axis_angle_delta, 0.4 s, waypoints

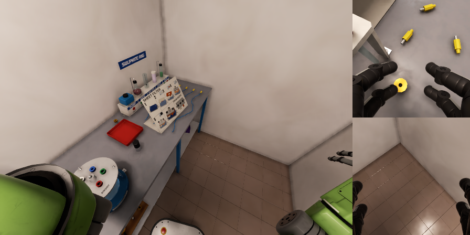R 424 -610 1120, 33 -47 -82, -82 -57 0, 126, tips 18 -74 147, 18 74 147, -18 74 147, -18 -74 147. L -74 764 919, -59 -10 -80, -17 98 0, 37, tips 18 27 147, 18 -27 147, -18 -27 147, -18 27 146. Base. Camera 111 19 1581, 69 15 -70, 21 -98 0

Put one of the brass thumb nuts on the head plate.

right position: 0.0 0.0 0.0; thumb: 0.0 0.0 0.0; index: 0.0 0.0 0.0; middle: 0.0 0.0 0.0; ring: 0.0 0.0 0.0
left position: -0.2 -0.8 -4.0; gripper: 3.8; thumb: 0.0 0.0 0.0; index: 0.0 0.0 0.0; middle: 0.0 0.0 0.0; ring: 0.0 0.0 0.0
base: 0.0 0.0 0.0
